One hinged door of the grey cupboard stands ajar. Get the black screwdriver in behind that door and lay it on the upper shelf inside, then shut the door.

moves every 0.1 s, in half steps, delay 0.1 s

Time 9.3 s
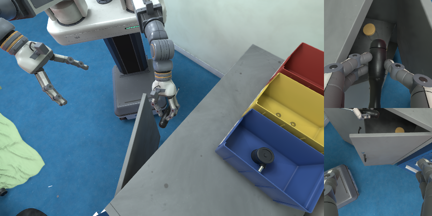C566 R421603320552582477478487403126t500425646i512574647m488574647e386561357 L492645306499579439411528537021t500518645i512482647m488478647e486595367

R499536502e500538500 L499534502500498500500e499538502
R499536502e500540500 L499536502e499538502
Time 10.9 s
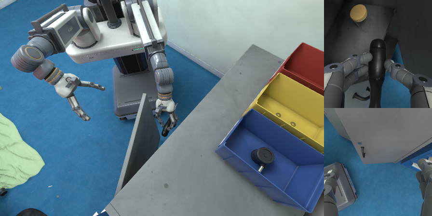C566 R421640320552582477478487403126t500425646i512574647m488574647e386597357 L492682306499579439411528536021t500518645i512483647m488478647e486631367

R500544500e500546500 L500542500e502546501
R499546502e500546500 L501544503e502546501
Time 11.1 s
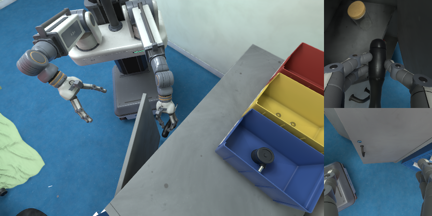C566 R421646319552582477477487403126t500425646i512574647m488574647e386605356 L492688306499579439411528536021t500518645i512483647m488478647e486639367

R499536502e499538502 L501534503e501538503
R499534502e500536500 L499534502e502538501
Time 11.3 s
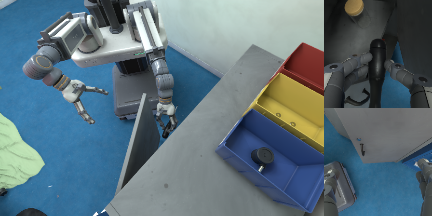C566 R421650320552582477478487403126t500425646i512574647m488574647e386607357 L492691306500579439411528536021t500518645i512483647m488478647e486641367

R499534502e500536500 L499534502e500538500
R499534502e500536500 L500534500e500538500
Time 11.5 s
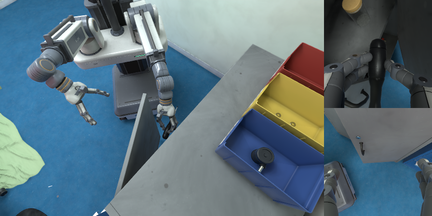C566 R421654320552582477478487403126t500425646i512574647m488574647e386611357 L492695306500579439411528536021t500518645i512483647m488478647e486645367

R500530500e500534500 L500530500e502534501
R502524501e501528498 L499522502e502528501
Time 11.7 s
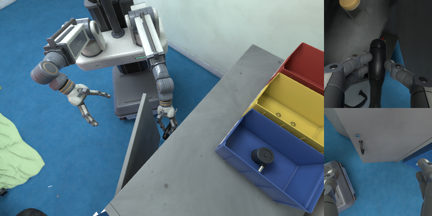C566 R421657320552582477478487403126t500425646i512574647m488574647e386615357 L492699306500579439411528536021t500518645i512483647m488478647e486649367

R501514503e500518500 L499514502e501518503
R499506502
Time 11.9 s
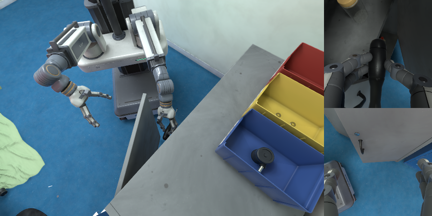C566 R421660320552582477477487403126t500425646i512574647m488574647e386618356 L492702306499579439411528536021t500518645i512483647m488478647e486652367

hold
hold
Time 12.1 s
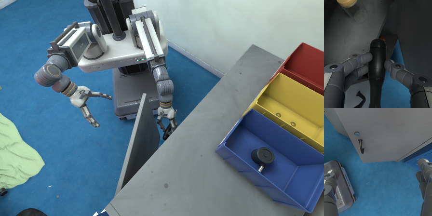C566 R421660320552582477477487403126t500425646i512574647m488574647e386619356 L492702306500579439411528536021t500518645i512483647m488478647e486653367

hold
L501500498
L504508486499498502500
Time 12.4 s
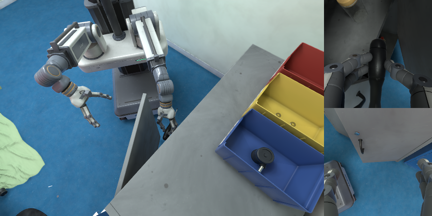C566 R421660320552582477478487403126t500425646i512574647m488574647e386619356 L492702306500579439411528536021t500518645i512483647m488478647e486653367

L511516470501494503500
L517526451500490504500
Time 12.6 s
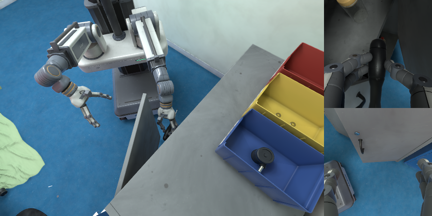C566 R421660320552582477478487403126t500425646i512574647m488574647e386619356 L492703305499579439411527536021t500518645i512483647m488478647e486654366

L522536435502486505500
L526542426502484505500
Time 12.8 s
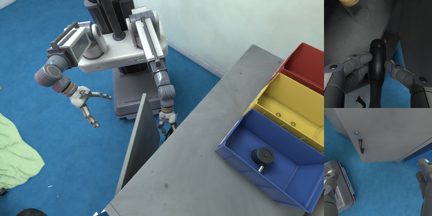C566 R421660320552582477477487403126t500425646i512574647m488574647e386619356 L494706299500579439409526533021t500518645i512483647m488478647e488656361

L531544420501484507500
L536546419499484506500
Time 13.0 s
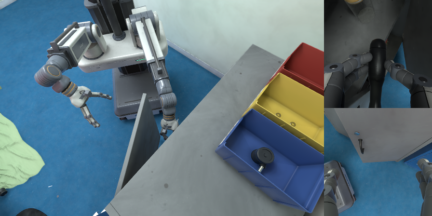C566 R421660320552582477477487403126t500425646i512574647m488574647e386619356 L497711291502580440407523528021t500518645i512483647m488478647e490660352

L537546420500484504500
L537546422499484502500
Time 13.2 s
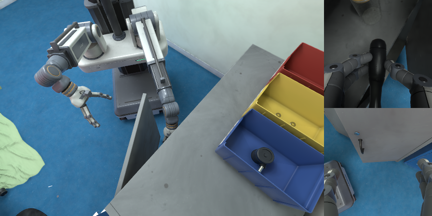C566 R421660320552582477477487403126t500425646i512574647m488574647e386619356 L501716282504580440405521522021t500518645i512483647m488478647e493664342

L536544424499486497500
L538542434500488496500
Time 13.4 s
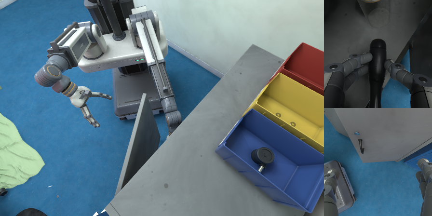C566 R421660320552582477477487403126t500425646i512574647m488574647e386619356 L505722273506580441403519516021t500518645i512483647m488478647e495669333

L543538442498490495500
L543532451499490493500i500518492
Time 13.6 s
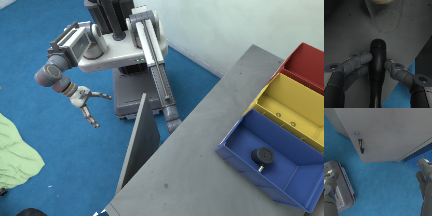C566 R421660319552582477477487403126t500425646i512574647m488574647e386619356 L509727265510580441403521512021t500518645i512483647m488478647e497673325

L537528460499492493500
L532522468499494493500
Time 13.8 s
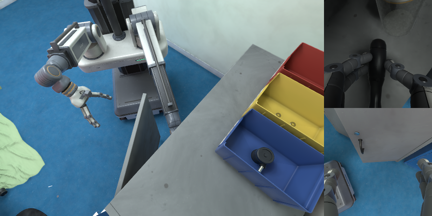C566 R421661319552582477477487403126t500425646i512574647m488574647e386619356 L514731260514580442403523508021t500518645i512483647m488478647e500677319

L527518475
L521512481500498496500
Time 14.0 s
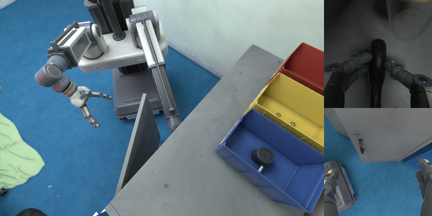C566 R421661319552582477477487403126t500425646i512574647m488574647e386619356 L518734256518579442403526506021t500518645i512483646m488478647e501680315

L516508488
L507502494
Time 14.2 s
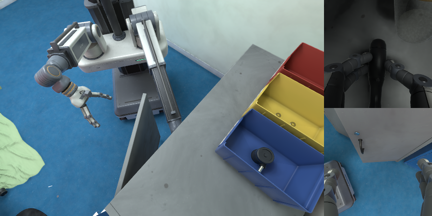C566 R421661319552582477478487403126t500425646i512574647m488574647e386619356 L520736253519579442404527505021t500518645i512483646m488478647e503682312

L503498499500498500500
hold
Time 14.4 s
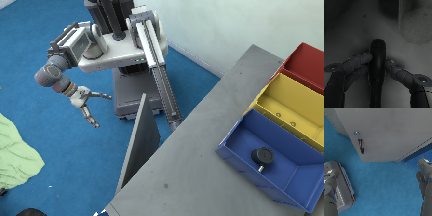C566 R421661319552582477478487403126t500425646i512574647m488574647e386619356 L521737252520579442404527505021t500518645i512483646m488478647e503683311

hold
hold
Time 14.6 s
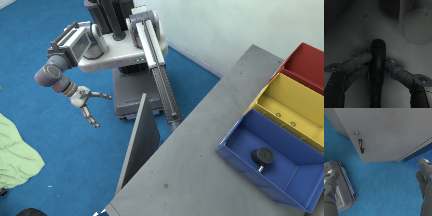C566 R421661319552582477478487403126t500425646i512574647m488574647e386619356 L521737252520579442404527504021t500518645i512483646m488478647e503683311

L500500500
L500506500
L499508502
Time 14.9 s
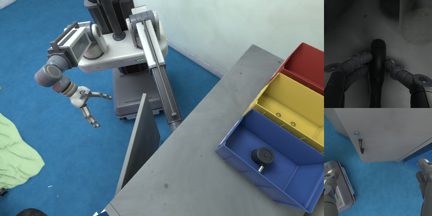C566 R421661319552582477478487403126t500425646i512574647m488574647e386619356 L521737252520579442404527504021t500518645i512483646m488478647e503683311

L499506502
L499506502
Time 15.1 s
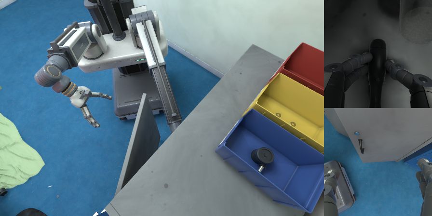C566 R421661319552582477478487403126t500425646i512574647m488574647e386619356 L521738252520579442404527504021t500518645i512483646m488478647e503684311

L499506502
L499496502
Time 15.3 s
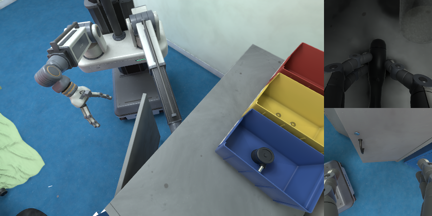C566 R421660320552582477478487403126t500425646i512574647m488574647e386619356 L521739252520579442404527504021t500518645i512483646m488478647e503685311

hold
hold
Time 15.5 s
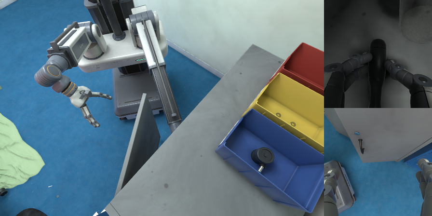C566 R421661320552582477478487403126t500425646i512574647m488574647e386619356 L521739252520579442404527504021t500518645i512483646m488478647e503685311

hold
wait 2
Lt500490496i500510496m500509497
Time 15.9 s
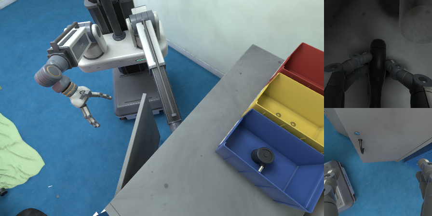C566 R421661320552582477478487403126t500425646i512574647m488574647e386619356 L521739252520579442404527504021t500518645i512483646m488478647e503685311

L499494502t500499500i500501500m500501500
Lt500501500i500498500m500499500
L500490500t500502500i500497500m500497500
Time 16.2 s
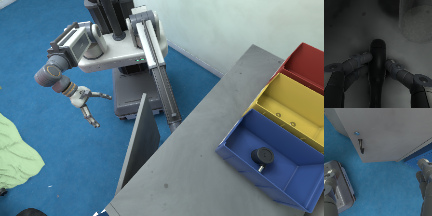C566 R421661319552582477478487403126t500425646i512574647m488574647e386619356 L521738252520579442404527504022t500519646i512483646m488477647e503684311

L499480502t500503500i500496500m500496500
L498470504t500508500i500491500m500493500
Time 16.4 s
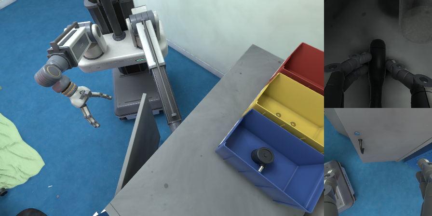C566 R421661319552582477478487403126t500425646i512574647m488574647e386619356 L521738252520579442404527504025t500520646i512481647m488476647e503684311

L496456509t500516500i500484500m500486500
L491442516498502499500m500490500
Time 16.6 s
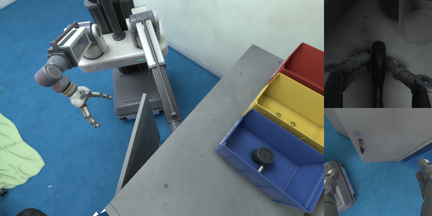C566 R421661319552582477478487403126t500425646i512574647m488574647e386619356 L521735253520579442404527504031t500524646i512478647m488473647e503682312

L479432532498504499500m500495500
L467430549498506499500
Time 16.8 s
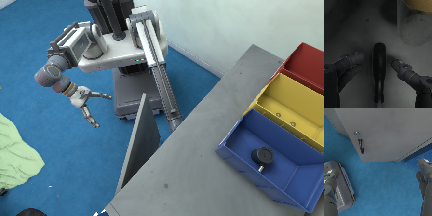C566 R421661319552582477478487403126t500425646i512574647m488574647e386619356 L520729254520579442404528505051t500534646i512468647m488465647e502677313

L463426560497506501500
Rt500504500i500496500m500496500 L461424564497506501500
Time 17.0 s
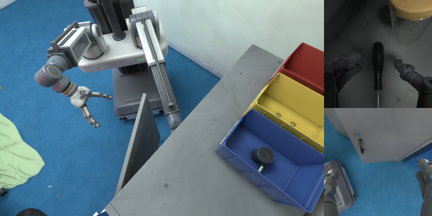C566 R421661319552582477478487403126t500425646i512574647m488574647e386619356 L517722259519578441404528506055t500537646i512465647m488464647e500670319

Rt500512500i500488500m500488500 L465422565497508501500
L466424566497508503500
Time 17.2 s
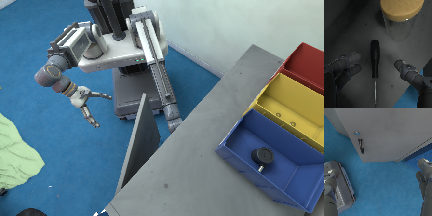C566 R421661320552582477478487403126t500426646i512572647m488572647e386619356 L513714266517578439404528508056t500537646i512464647m488464647e497664327

Rt500510499i500490499m500490499 L467424569498508504500
Rt500507499i500489499m500489499 L468422567498508504500
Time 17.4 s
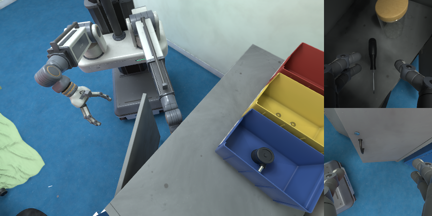C566 R421661320552582477478487403111t500435646i512563647m488563647e386619356 L509705273515577438404527511056t500537646i512464647m488464647e494657335

Rt500506500i500489500m500489500 L470420568498508504500
Rt500506500i500488500m500488500 L472422569498510504500
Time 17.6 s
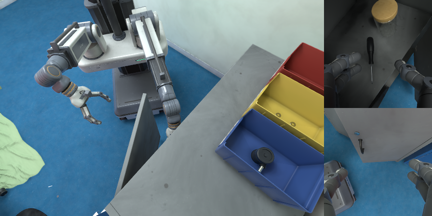C566 R421661320552582477478487403100t500440645i512557647m488557647e386619356 L506697281512577437404526514056t500537646i512464647m488464647e492650343

Rt500506500i500487500m500487500 L478422569498510504500
Rt500508500i500488500m500488500 L483420569499508506500
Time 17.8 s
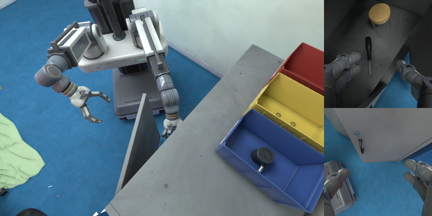C566 R421661320552582477478487403090t500443646i512550647m488550647e386619356 L502689288509577436405525517056t500537646i512464647m488464647e491644351

Rt500508500i500490500m500490500 L486420571499508506500
R502498501t500509500i500495500m500495500 L490422572501510507500
